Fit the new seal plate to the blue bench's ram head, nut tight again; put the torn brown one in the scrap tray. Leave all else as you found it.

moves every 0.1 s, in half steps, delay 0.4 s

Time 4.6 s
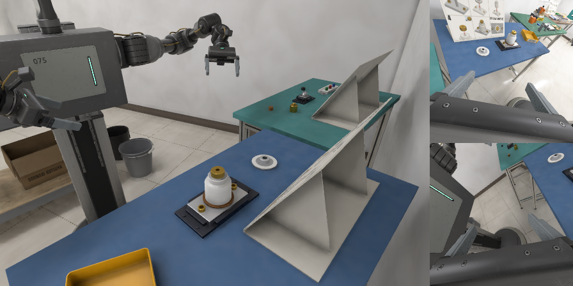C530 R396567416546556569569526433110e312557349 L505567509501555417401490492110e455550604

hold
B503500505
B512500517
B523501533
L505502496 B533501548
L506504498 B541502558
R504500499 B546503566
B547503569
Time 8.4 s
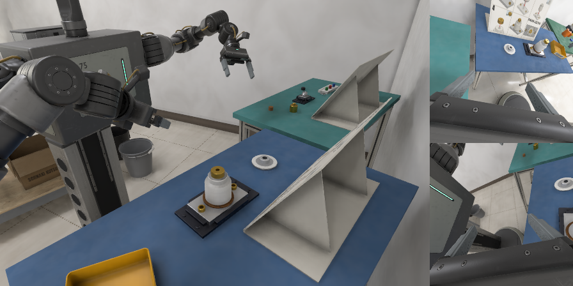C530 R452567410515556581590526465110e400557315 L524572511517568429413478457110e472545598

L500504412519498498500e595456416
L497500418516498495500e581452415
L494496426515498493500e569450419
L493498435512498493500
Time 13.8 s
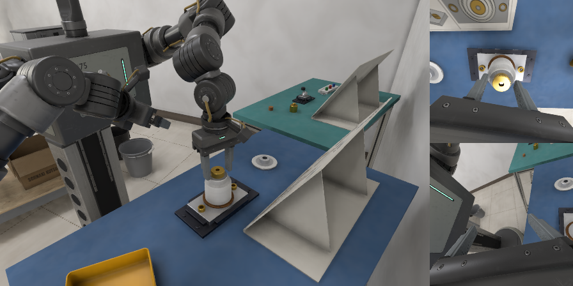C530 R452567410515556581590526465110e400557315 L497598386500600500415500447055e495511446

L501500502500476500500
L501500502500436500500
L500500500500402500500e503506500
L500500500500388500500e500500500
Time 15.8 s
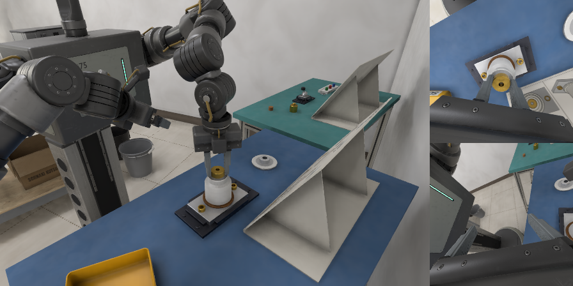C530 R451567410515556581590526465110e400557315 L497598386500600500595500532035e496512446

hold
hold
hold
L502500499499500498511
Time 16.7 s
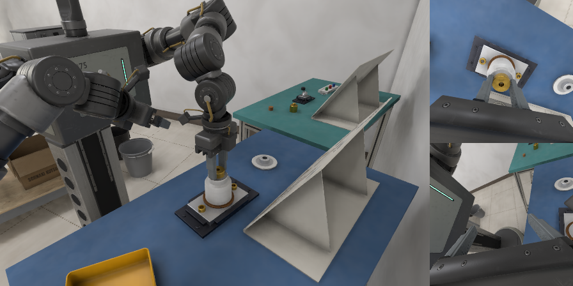C530 R452567410515556581590526465110e400557315 L497598386500600500559500581044e497514446

L500500503500606500500e486472498
L500498500500618500500
L500498500500620500500
L498498501500620500500
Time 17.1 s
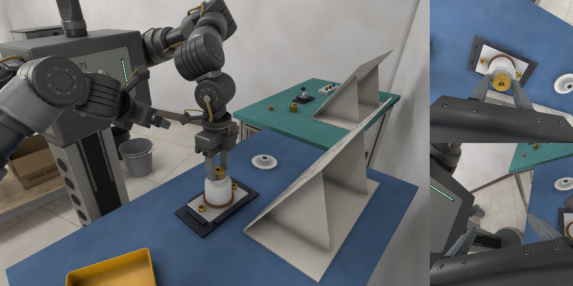C530 R452567410515556581590526465110e400557315 L497598386500600500568500573046e497513446

L501500502500620500500e478468497
L501500502500620500500e483476498
L500500500500622500500e492490499
L497500500500620500500e497498500
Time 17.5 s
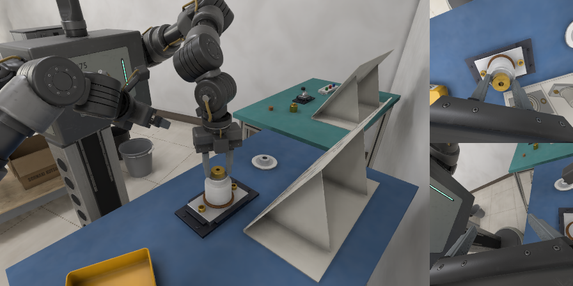C530 R452567410515556581590526465110e400557315 L497598386500600500600500502046e494507446

L500500500499622498500e500500500
L501500502499620498500e503502500
L501498502500620500500e503504500
L500498500500622500500e500500500
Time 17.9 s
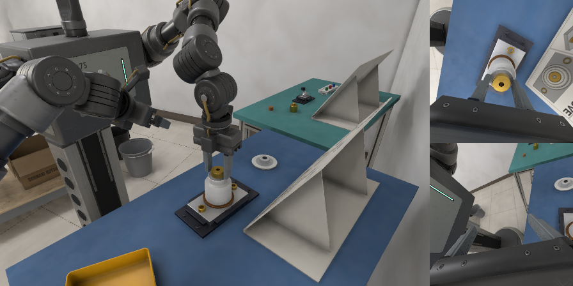C530 R451567410515556581590526465110e400557315 L497598386500600500569500427046e491504446

L499500498500622500500e499500498
L500500500500620500500e499498498
L500500500500620500500e500500500
L500500500500620500500e500500500
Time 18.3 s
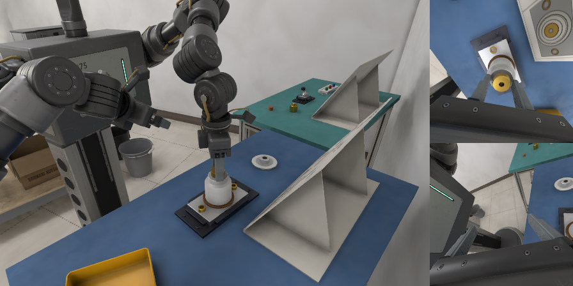C530 R452567410515556581590526465110e400557315 L497597386500600500493500400046e492504446

L500500500500622500500e498498501
L500500500500622500500e498498501
L498500501500622500500e501500502
L498500501500620500500e501500502
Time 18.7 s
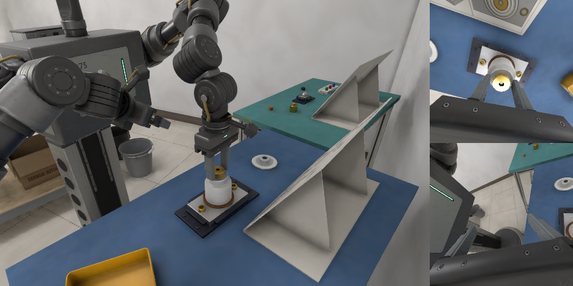C530 R452567410515556581590526465110e400557315 L497597386500600500421500438046e491504446

L501500502500620500500e498498501
L501500502500620500500e500500500
L500498500500620500500e503502500
L500498500500622500500e503502500
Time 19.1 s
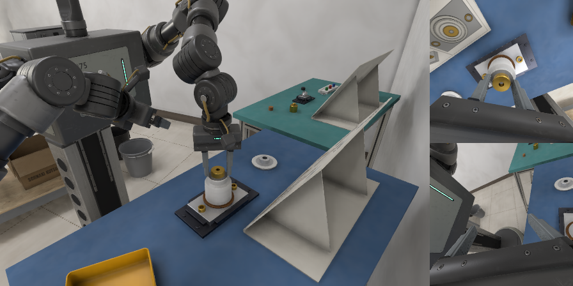C530 R452567410515556581590526465110e400557315 L496598386500600500402500517046e491504446

L500500500500622500500
L500500500500622500500
L500498500500594500500
L498498501500552500500
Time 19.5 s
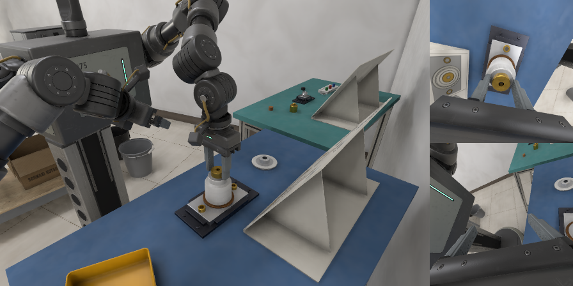C530 R452567410515556581590526465110e400557315 L497597386500600500446500584046e491504446

L500500500
hold
hold
L498500501500498500460
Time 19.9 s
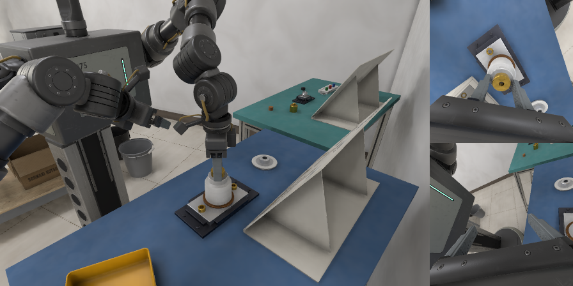C530 R451567410515556581590526465110e400557315 L497597386500600500515500599046e489501446

L498500501500498500460
L500500500500500500460
hold
L500500500500500500490
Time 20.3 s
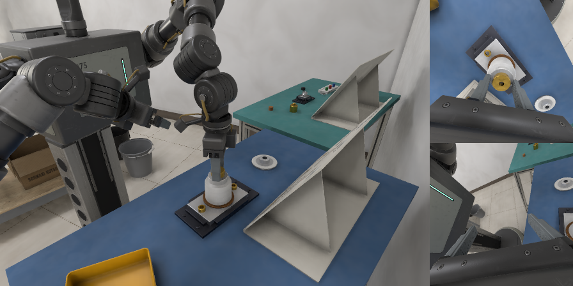C530 R452567410515556581590526465110e400557315 L497598386500600500518500598046e488501446

L500500500500500500490
L500500500500492500490
L500500500500454500500
L500498500500412500500
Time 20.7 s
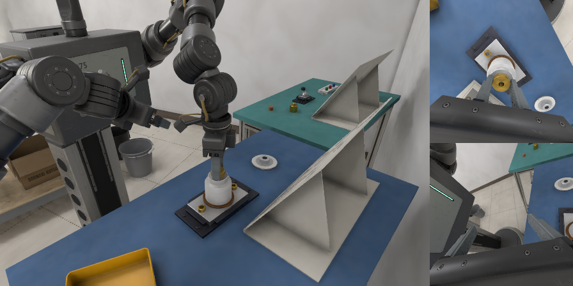C530 R452567410515556581590526465110e400557315 L497598386500600500518500598035e488501446

L500498500500386500500
L500498500500380500500
L500498500500378500500
L500498500498380501500
